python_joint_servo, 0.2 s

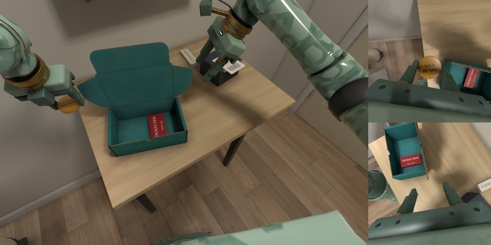R joints 68 33 -43 91 119 -116 -9, 553 -143 169, 6 48 -88, 100 3 9, 63. L joints 113 50 -110 113 105 -85 91, 513 232 143, 27 1 -96, 3 -100 0, 54. Torso joints 295. Base. Head -10 55. Camera 154 -13 499, 56 -10 -82, -18 -98 0
right.servo_j([1.194, 0.570, -0.743, 1.585, 2.080, -2.022, -0.153])
right.gripper.move(0.063)
left.servo_j([1.980, 0.871, -1.919, 1.968, 1.840, -1.481, 1.585])
left.gripper.move(0.054)
torso.move(0.295)
base.move(0.000, 0.000, 0.000)
head.move(-0.182, 0.965)

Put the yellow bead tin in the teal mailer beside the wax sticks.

right.servo_j([1.190, 0.570, -0.742, 1.586, 2.078, -2.021, -0.155])
left.servo_j([1.998, 0.757, -1.925, 2.035, 1.848, -1.497, 1.766])
left.gripper.move(0.051)
torso.move(0.296)
head.move(-0.184, 0.965)
